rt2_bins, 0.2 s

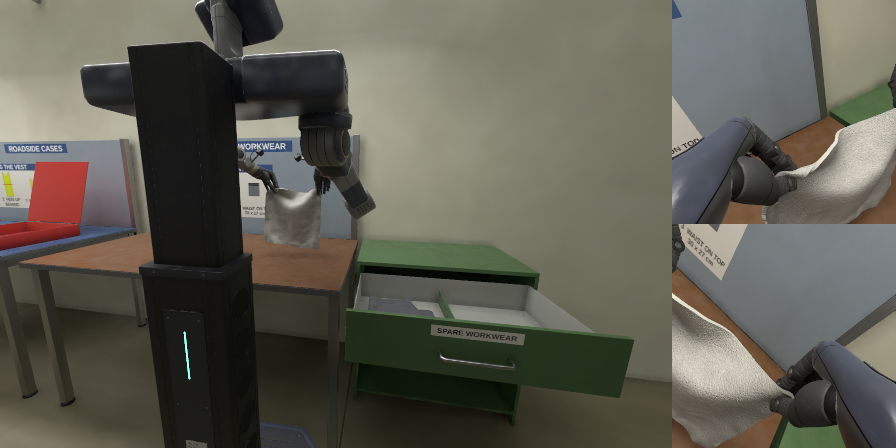R 630 -73 1132, 20 4 -98, 96 20 21, 0, tips 17 40 125, 22 52 126, 5 48 127, -12 47 122, -28 49 110. L 633 142 1137, 11 -45 -89, -96 18 -21, 0, tips 14 -38 125, 21 -53 126, 4 -54 125, -13 -47 121, -28 -49 109. Base. Camera -540 -328 1199, 97 14 -18, 15 -99 1

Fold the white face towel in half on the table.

0 142 127 127 128 128 128 255 128 128 128 128 128 128 128 128 128 128 128 128 128 128 128 141 129 126 128 128 128 255 128 128 128 128 128 128 128 128 128 128 128 128 128 128 128 128 128 128
